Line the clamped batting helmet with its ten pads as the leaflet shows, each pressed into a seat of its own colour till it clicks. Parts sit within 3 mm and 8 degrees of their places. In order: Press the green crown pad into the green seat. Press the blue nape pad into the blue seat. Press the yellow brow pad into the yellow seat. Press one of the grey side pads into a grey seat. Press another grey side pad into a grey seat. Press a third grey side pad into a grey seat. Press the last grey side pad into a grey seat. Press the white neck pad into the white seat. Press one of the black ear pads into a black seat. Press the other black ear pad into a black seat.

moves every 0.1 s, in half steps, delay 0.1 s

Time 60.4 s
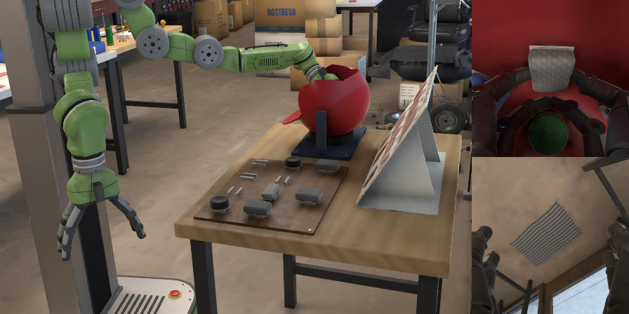C521 R429631492500600500589500547126t518426647i518574647m482574647r482426647e408589564 L578627663545560433412541478037t518527646i518474646m482495642r482505642e474580693

Lt500501500i500499500m500499500r500500501
L499498503t500501500i500499500r500501500
Lt500501500i500498500m500499500r500501500
L497498506t500502499i500497499m500499499r500502499
L491490518t500505500i500494500m500493501r500508501
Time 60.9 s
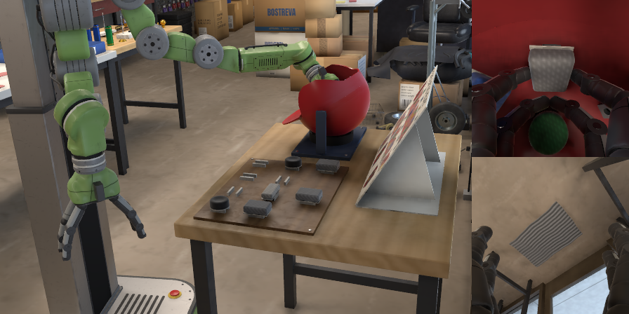C521 R429631493500600500588500547126t518426647i518574647m482574647r482426647e408589564 L578627664544560433412541478041t518529646i518472647m482492643r482507643e474580693

L483480532t500508500i500491499m500483502r500518502
L469464548504502498500t500505501i500491499m500479503r500521503
L455452556507506496500t501500500i500496499
L438442549512512493500t501504500i500495500m500485501r500515501
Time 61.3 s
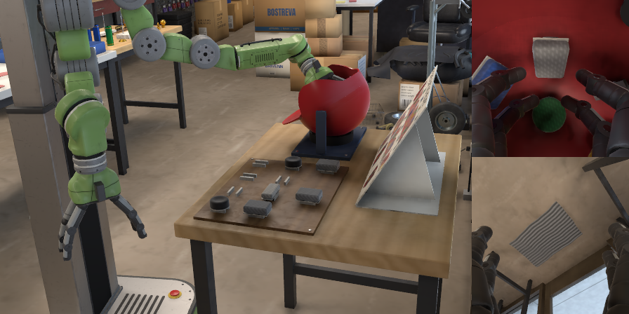C521 R429631493500600500588500547126t518426647i518574647m482574647r482426647e408589564 L573622671544561434412542480056t518536646i518464646m482476645r482524645e471580695

L427434534517516489500m500489501r500511501
L423434516523520488500t500503501i500498501
L420438499526524489500t500499500i500501500
L425446483526526489500t500498500i500502500
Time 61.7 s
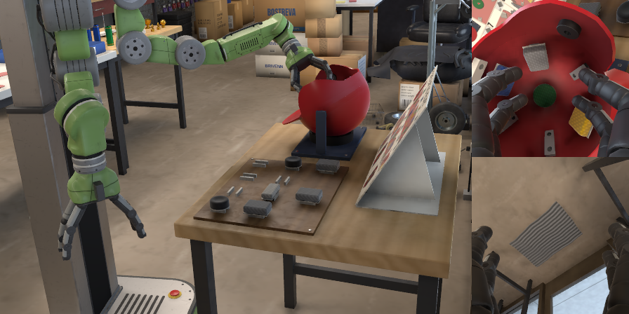C521 R429631493500600500588500547126t518426647i518574647m482574647r482426647e408589564 L558608677542566438414552497063t519539646i518460647m482464647r482536647e460580696

L432454470526526489500t500499500
L437464461526526489500
L441472452524528490500
L445480443524528490500
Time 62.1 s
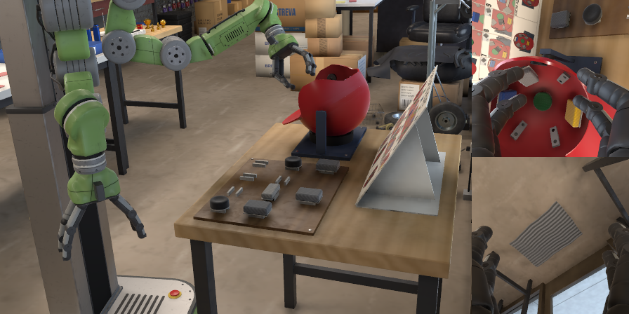C521 R429631493500600500588500547126t518426647i518574647m482574647r482426647e408589564 L543599670539574445422558523060t519538646i518462647m482463647r482537647e449579691

L450486436524528490500e476512476
Re501502497 L453494428524530490500e485522476
L457502423524530490500
L461508417521528489500
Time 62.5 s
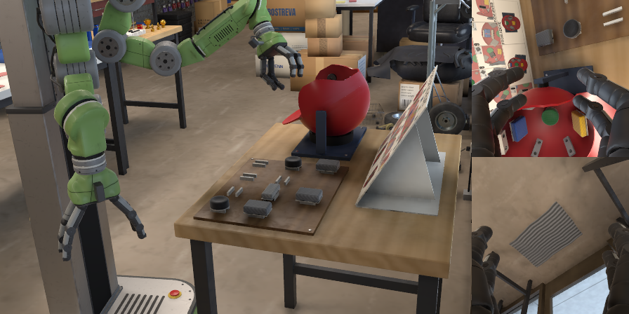C521 R429631493500600500588500547126t518426647i518574647m482574647r482426647e408589564 L533597656535580452434558549059t519538647i518462647m482463647r482537647e443582686

L463514413521528489500
L466520409521530489500
L468522406521530489500
L471526402520528487500
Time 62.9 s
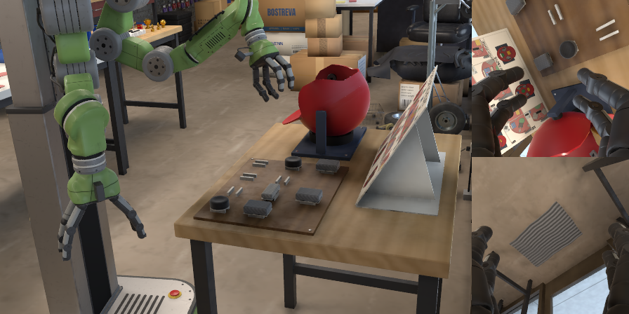C521 R429631493500600500588500547126t518426647i518574647m482574647r482426647e408589564 L525601636532585459452552570059t519538647i518462647m482463647r482537647e440585680

L473530401519528488500
L474532403519528488500
L474534403518528486500
L474534403518528486500
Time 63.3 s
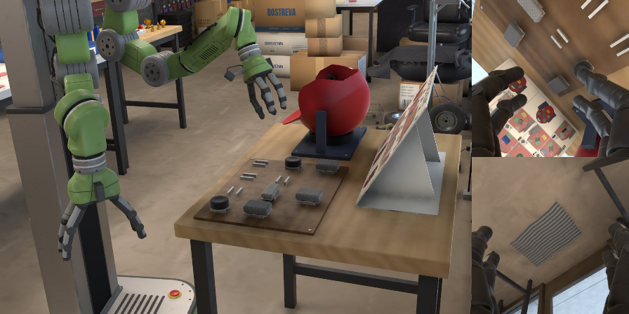C521 R429631492500600500588500547126t518426647i518574647m482574647r482426647e408589564 L520608614532588466473543586059t519538647i518462647m482463647r482537647e440587673

L474536403518528486500
L474538403518526486500
L475538405519526485500
L473538406518528483500
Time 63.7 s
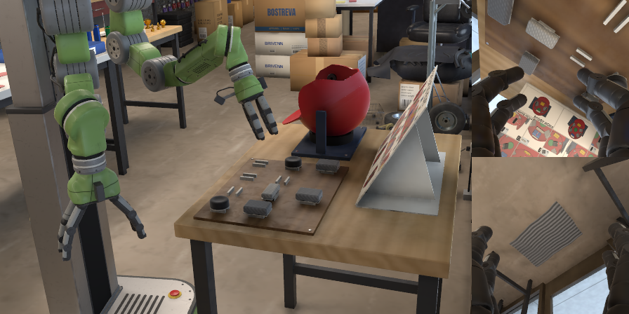C521 R429631492500600500588500547126t518426647i518574647m482574647r482426647e408589564 L514617593535589472496531595059t519538647i518462647m482463647r482537647e442589664

L473538406517528484500
L471540407518528486500
L470542409519528485500
L469544415519526485500
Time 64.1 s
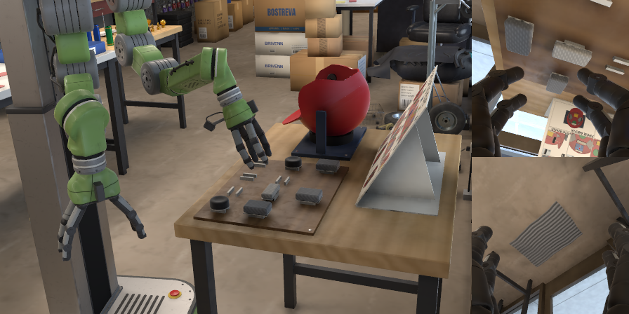C521 R429631492500600500588500547126t518426647i518574647m482574647r482426647e408589564 L508626572539589478519516597059t519538647i518462647m482463647r482537647e443588651

L472542425519524488500
L479538448513520491500
L487532471508514494500
L495520491
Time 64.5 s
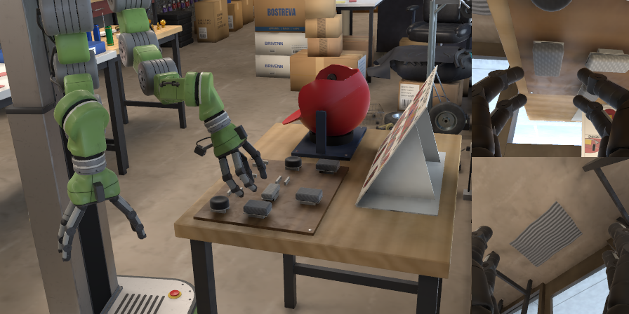C521 R429631492500600500588500547126t518426647i518574647m482574647r482426647e408589564 L503635557544588483536501593059t519538647i518462647m482463647r482537647e443585638

hold
hold
hold
hold
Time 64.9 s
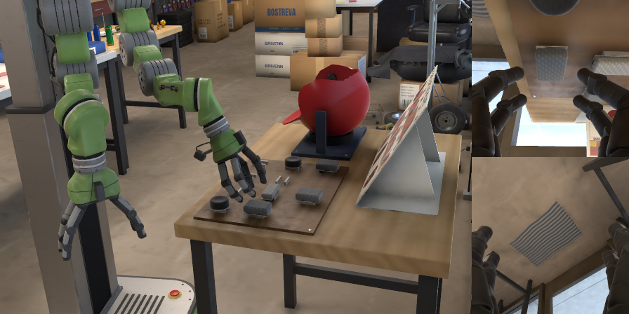C521 R429631493500600500588500547126t518426647i518574647m482574647r482426647e408589564 L503636556544588483537500593059t519538647i518462647m482463647r482537647e443585637

hold
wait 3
L511510499
L524522494t500497500i500503500m500503500r500497500
L528528492t500495500i500505500m500505500r500495500
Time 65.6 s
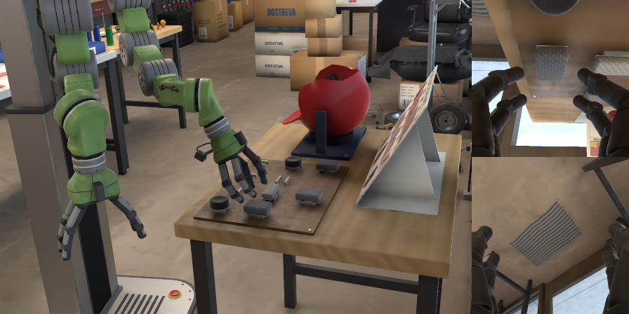C521 R429631493500600500588500547126t518426647i518574647m482574647r482426647e408589564 L504637556544588482537500593059t519538647i518462647m482463647r482537647e443585637

L525528491i500505500
L513526495t500492499i500512498m500512498r500488498
L504520500500502500500t500499500i500502500m500501500r500499500
L499510503
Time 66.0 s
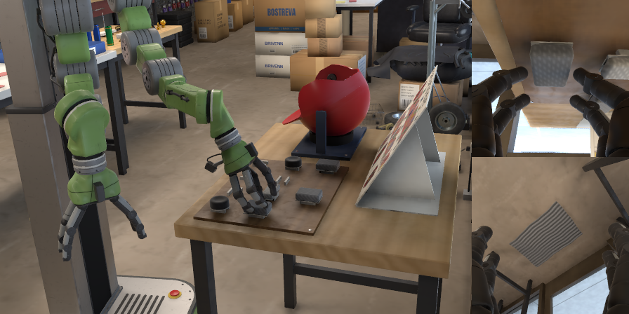C521 R429631492500600500588500547126t518426647i518574647m482574647r482426647e408589564 L509644554544588483537500593048t519532646i518468646m482469646r482531646e446584634

Li500496501
hold
Lt500497500i500503500m500503500r500497500
Lt500492500i500509500m500509500r500491500
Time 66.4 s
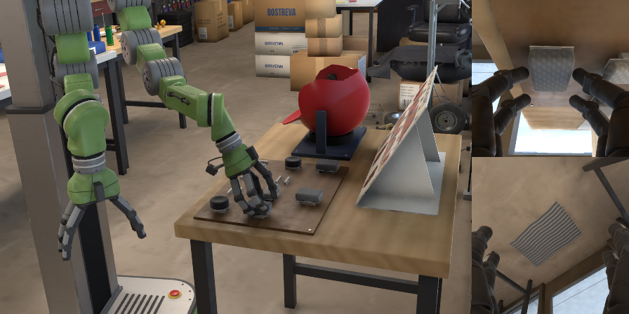C521 R429631492500600500588500547126t518426647i518574647m482574647r482426647e408589564 L509645554543588483538500593048t519532647i518468647m482468647r482532647e447584634

Lt500488500i500512500m500512500r500488500
Lt500491500i500508500m500512500r500488500
Lt500494498i500509497m500506498r500494498
Lt500483493i500527489m500520491r500480491
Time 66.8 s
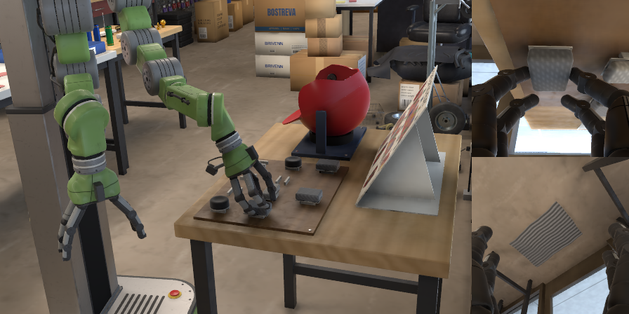C521 R429631492500600500588500547126t518426647i518574647m482574647r482426647e408589564 L509645554543588483538500593040t519527648i518471648m482480647r482520647e447584634

Lt500472487i500542479m500532481r500468481
Lt500468485i500545476m500533480r500467480
Lt500466485i500547476m500523487r500477487
Lm500522488
hold
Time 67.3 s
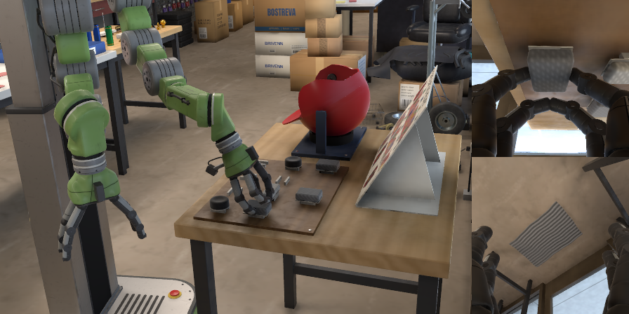C521 R429631492500600500588500547126t518426647i518574647m482574647r482426647e408589564 L509645554543588483538500593037t519526646i518473646m482495640r482505640e447584634

hold
L500480504498496501500
L502460508493490499500
L510450524485480497500
L520450542475468495500
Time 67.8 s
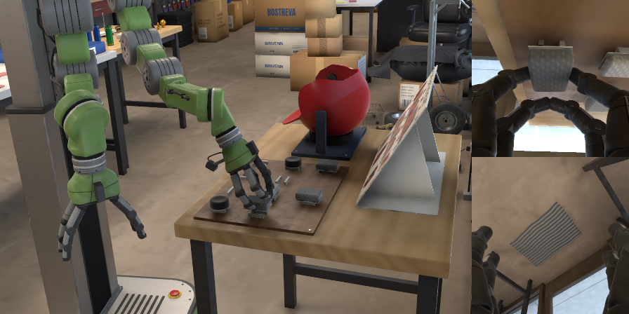C521 R429631492500600500588500547126t518426647i518574647m482574647r482426647e408589564 L510641554544588482535502594037t519526646i518473646m482495640r482505640e446584635

L528448553468460494500
L534450559465456494500
L535450563465456494500
L535450567463458495500
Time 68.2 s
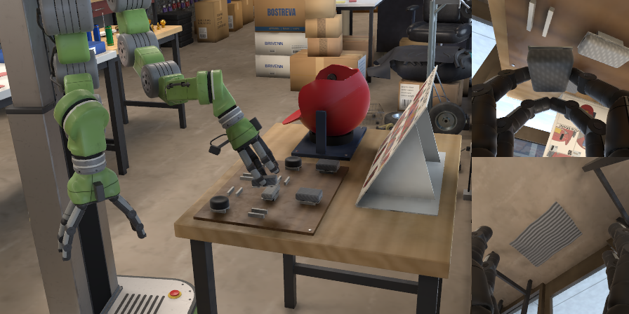C521 R429631493500600500588500547126t518426647i518574647m482574647r482426647e408589564 L516630564553581476508523597037t519526646i518473646m482495640r482505640e443589646

L535450570463458495500
L536450572463458495500
L537450573461458495500
L536450576462458497500
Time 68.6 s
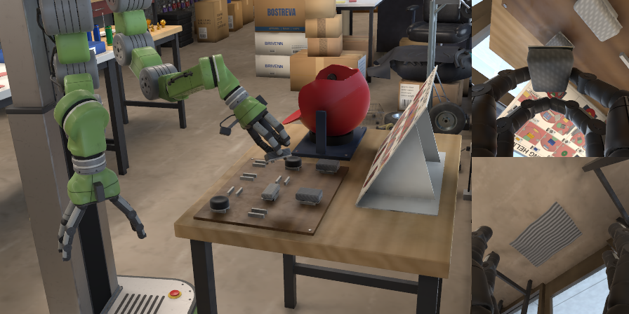C521 R429631492500600500588500547126t518426647i518574647m482574647r482426647e408589564 L524619579564572473480549585037t519526646i518473646m482495640r482505640e440593657

L537450578462458497500
L536450581462458497500
L534450582461458498500
L533450584461458498500
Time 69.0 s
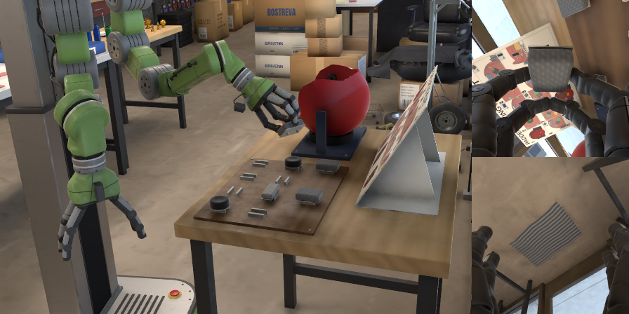C521 R429631492500600500588500547126t518426647i518574647m482574647r482426647e408589564 L533608596573563475458571556037t519526646i518473646m482495640r482505640e438595665

L534450586462458497500
L532452587463458499500
L532454587462458500500
L531456588461458498500
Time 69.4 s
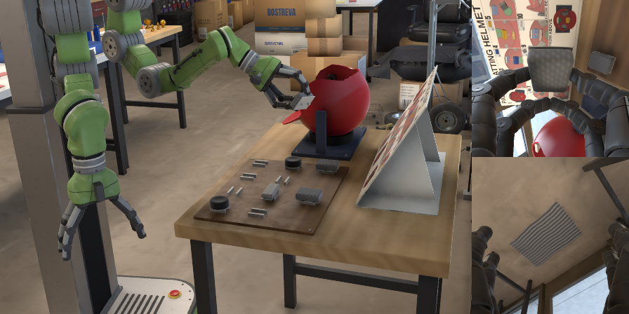C521 R429631492500600500588500547126t518426647i518574647m482574647r482426647e408589564 L541597615580556481446582518037t519526646i518473646m482495640r482505640e437595671

L529458589462458497500
L527462590462458497500
L525466591462458497500
L524472589462458497500
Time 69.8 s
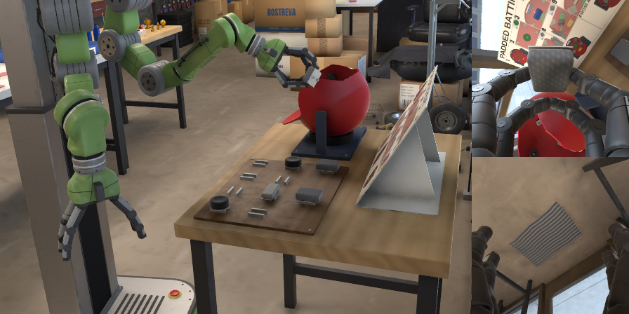C521 R429631492500600500588500547126t518426647i518574647m482574647r482426647e408589564 L548588634585551491448582476037t519526646i518473646m482495640r482505640e437594675

L523478587462458497500
L523482587461458495500
L522490584461458495500
L521498579460460496500
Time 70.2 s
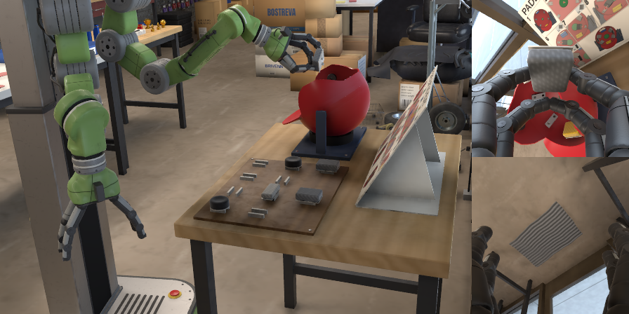C521 R429631492500600500588500547126t518426647i518574647m482574647r482426647e408589564 L553583653587549503463570439037t519526646i518473646m482495640r482505640e439593677

L521508575459460495500
L521516570460460494500
L521526566459462495500
L523532560458464493500
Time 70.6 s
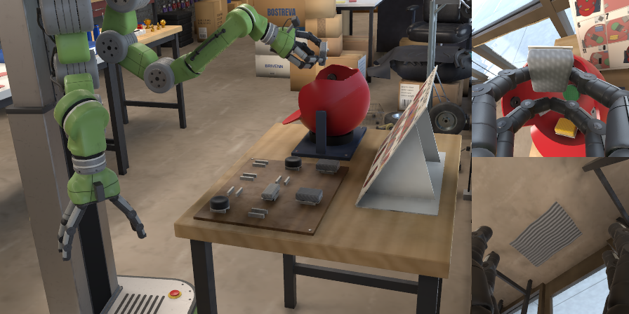C521 R429631492500600500588500547126t518426647i518574647m482574647r482426647e408589564 L559585670586549514488547413037t519526646i518473646m482495640r482505640e441593679

L524544553456466494500
L526552545456466494500
L529560537456466494500
L531568529454468495500
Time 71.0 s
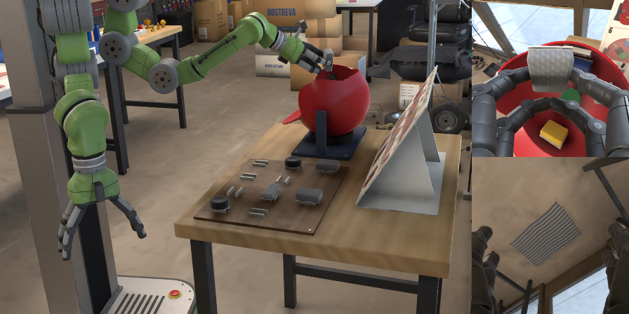C521 R429631493500600500588500547126t518426647i518574647m482574647r482426647e408589564 L564594682583552520514515402037t519526646i518473646m482495640r482505640e443595681

L536576517452470494500
L540582511452470494500
L541582501455474497500
L540578495460478496500
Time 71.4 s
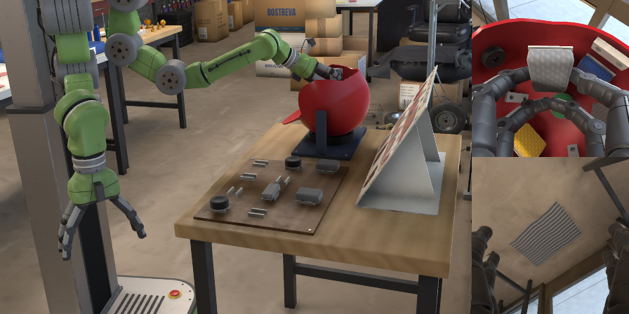C521 R429631493500600500588500547126t518426647i518574647m482574647r482426647e408589564 L573611686580556520537480409037t519526646i518473646m482495640r482505640e448596682

L534562491470484498500
L522542491478490498500
L510520493488496499500
hold
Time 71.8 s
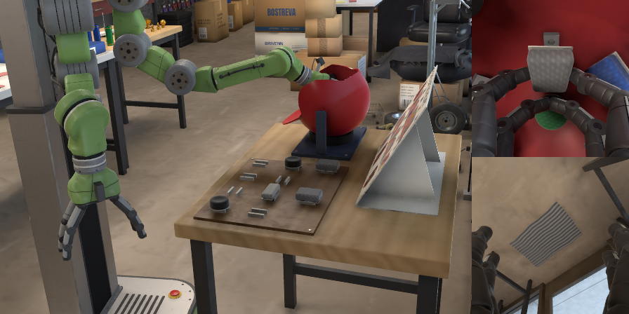C521 R429631493500600500588500547126t518426647i518574647m482574647r482426647e408589564 L580625685579559517548459423037t519526646i518473646m482495640r482505640e454596681

hold
hold
L513500507502500499500
L525502514
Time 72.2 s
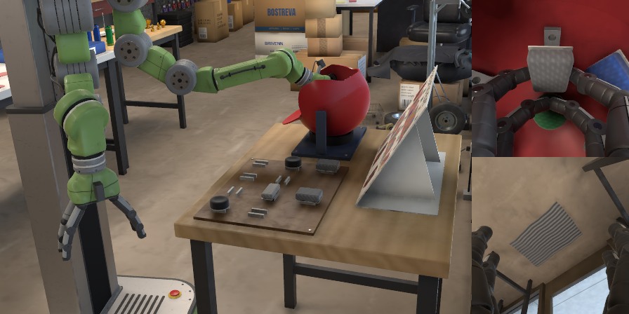C521 R429631493500600500588500547126t518426647i518574647m482574647r482426647e408589564 L581626684578560516548457423037t519526646i518473646m482495640r482505640e455596681

L525502514
L516502509
L507500505
hold
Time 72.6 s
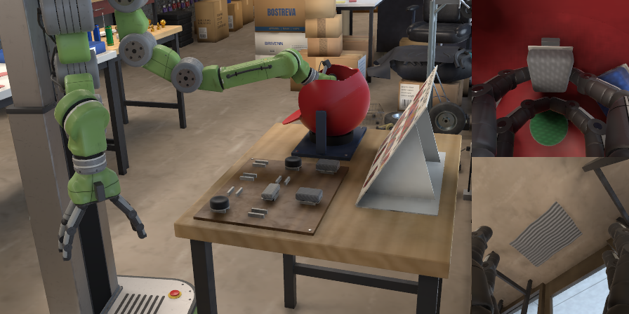C521 R429631493500600500588500547126t518426647i518574647m482574647r482426647e408589564 L586627686579560517548458423037t519526646i518473646m482495640r482505640e459595682

hold
hold
L500500504500502500500
L503502505
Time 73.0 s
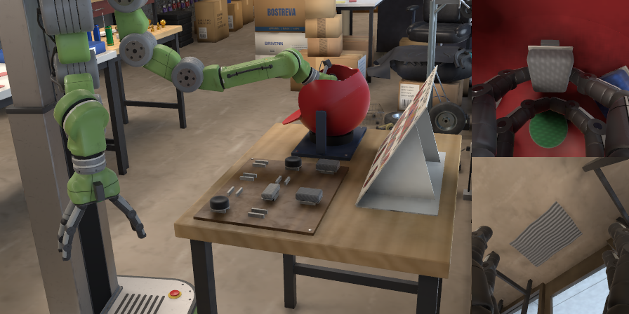C521 R429631493500600500588500547126t518426647i518574647m482574647r482426647e408589564 L586626686579559517548458423037t519526646i518473646m482495640r482505640e460595682

L505502504
L505500504
L507500505
L510500506
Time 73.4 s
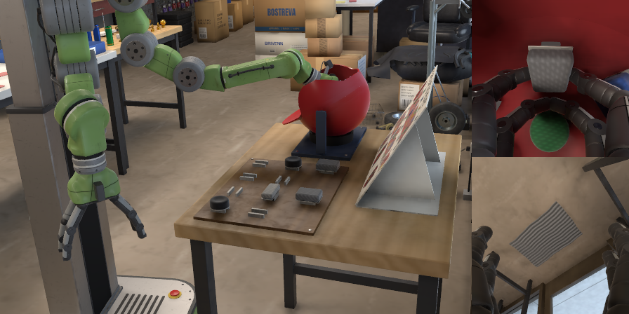C521 R429631493500600500588500547126t518426647i518574647m482574647r482426647e408589564 L587627687579559516548458423037t519526646i518473646m482495640r482505640e461594682

L510500506
L514502509
L517502511
L520504512
